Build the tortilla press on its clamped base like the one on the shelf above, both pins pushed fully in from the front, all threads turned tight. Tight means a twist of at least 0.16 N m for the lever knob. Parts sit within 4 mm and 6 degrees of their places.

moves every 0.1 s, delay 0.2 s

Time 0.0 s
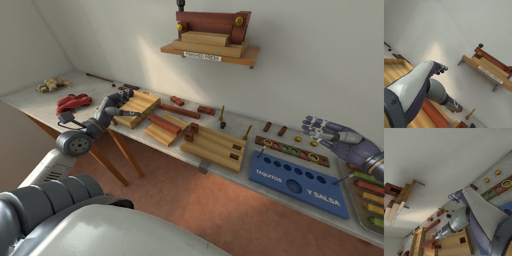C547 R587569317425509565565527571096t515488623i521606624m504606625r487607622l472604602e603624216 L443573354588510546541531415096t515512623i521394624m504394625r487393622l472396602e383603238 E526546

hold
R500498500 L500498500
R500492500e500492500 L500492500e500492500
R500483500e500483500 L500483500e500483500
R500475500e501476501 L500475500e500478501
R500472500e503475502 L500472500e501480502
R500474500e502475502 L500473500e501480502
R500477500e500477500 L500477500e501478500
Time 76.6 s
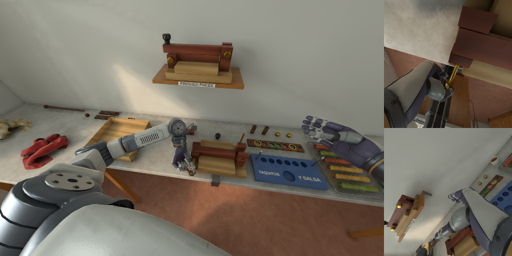C547 R587569317425509565565527571096t515488623i521606624m504606625r487607622l472604602e603624216 L499643317553541426548414487008t515468624i515436625m506455562r490457556l478458551e411606314 E526546

L501500507
hold
hold
hold
L501499504t502473489i506529487
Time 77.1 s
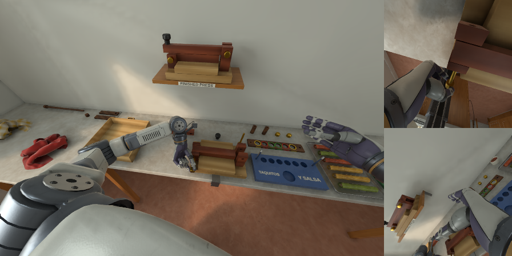C547 R587569317425509565565527571096t515488623i521606624m504606625r487607622l472604602e603624216 L500643320553541426548414487008t515468624i515436625m506455562r490457556l478458551e412606315 E526546

L501499509t502469486i506533484
L502500513t503468486i507534484
L502500514
L502500514500500500500i506534483
L502500511t502475490i505526489
L501500507t500491497i501509497
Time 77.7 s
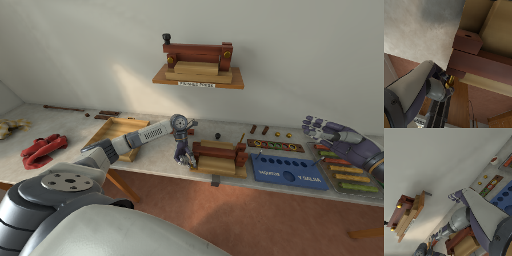C547 R587569317425509565565527571096t515488623i521606624m504606625r487607622l472604602e603624216 L501643324553541426548414487007t515468624i515436625m506455562r490457556l478458551e414605317 E526546

L500500502500500500500t500501500i500499500
Lt500503500i500497500
Lt500505500i500496500
L500500500t500509500i500494500m500501505r500500503l501502502
Lt500507500m500502507r500501504l500501503
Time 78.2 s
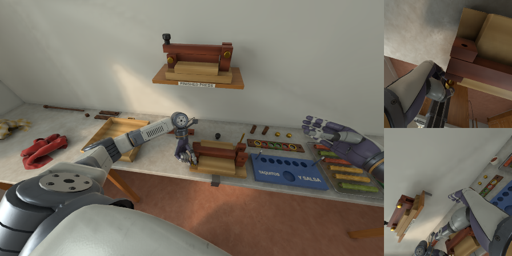C547 R587569317425509565565527571096t515488623i521606624m504606625r487607622l472604602e603624216 L501643327553541426548413487011t515470624i515433625m506455562r490457556l478458551e416605318 E526546

Li500499500m500502508r500502507l500502505
L500500499m500500506l500501503
L499500494m500499504r499499503
L498500487m500500502r500500502l501500502
L498499484502497500500m500500502
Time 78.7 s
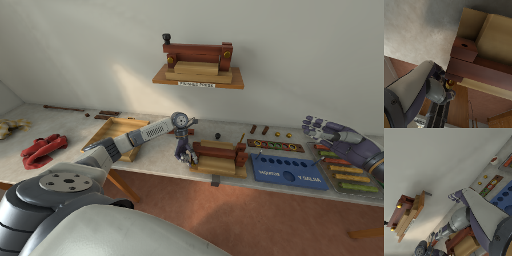C547 R587569317425509565565527571096t515488623i521606624m504606625r487607622l472604602e603624216 L501643327553541426548413487020t515478624i515429625m506457572r490459563l478460556e416605317 E526546

L498497484504493499500r500501502
L499496488507489499500l500500502
L500495493509485498500
L501494496511483498500
L501494496511483498500
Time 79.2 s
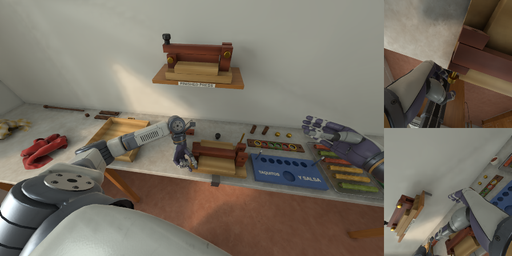C547 R587569317425509565565527571096t515488623i521606624m504606625r487607622l472604602e603624216 L501642321561545435549414486020t515478624i515429625m507457574r490460566l479460559e408604313 E526546

L501494495511483498500
L501495495510483499500
L501495495511483499500
L502495495511483498500
L502496497509485498500
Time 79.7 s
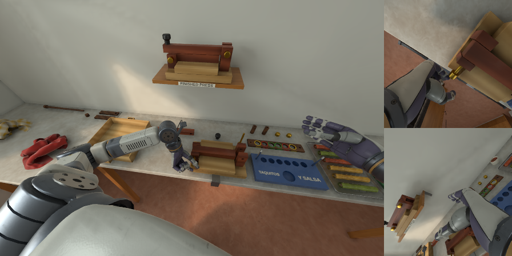C547 R587569317425509565565527571096t515488623i521606624m504606625r487607622l472604602e603624216 L502640320577553465551415485020t515478624i515429625m507457574r490460566l479460559e399602307 E526546

L502497501507488499500
L503498508504493500500
L503499515
L503500519
L503500520t500500501
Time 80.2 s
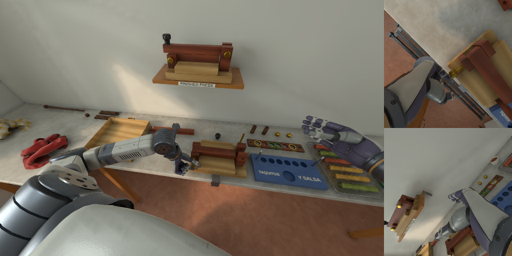C547 R587569317425509565565527571096t515488623i521606624m504606625r487607622l472604602e603624216 L503638322583554488553416485020t515478624i515429625m507457574r490460566l479460559e398603305 E526546

L502501516
L502500512
L501500509
L501500507
L501500505
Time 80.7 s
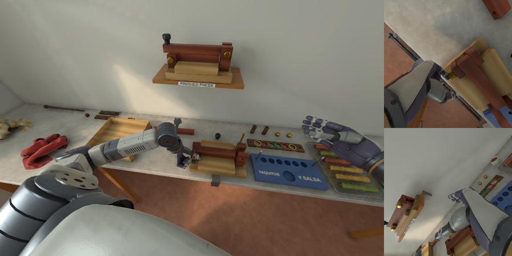C547 R587569317425509565565527571096t515488623i521606624m504606625r487607622l472604602e603624216 L504638329583555488553416485020t515478625i515429625m507457574r490460566l479460559e400604307 E526546

Li501500501
L501500503
L500500502
L500500500i502501500
L500500498
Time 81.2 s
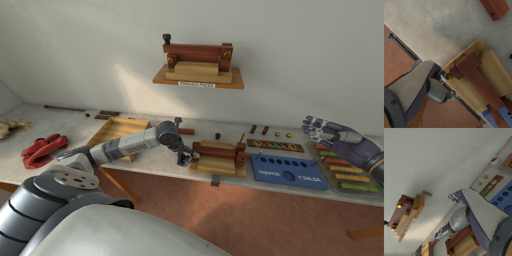C547 R587569317425509565565527571096t515488623i521606624m504606625r487607622l472604602e603624216 L504638330583555487553416485021t515478625i514428626m507457574r490460566l479460559e401604308 E526546

L500500496i502501500
L500500494
L499500491i500502500
L499500490i499501500
L499500493
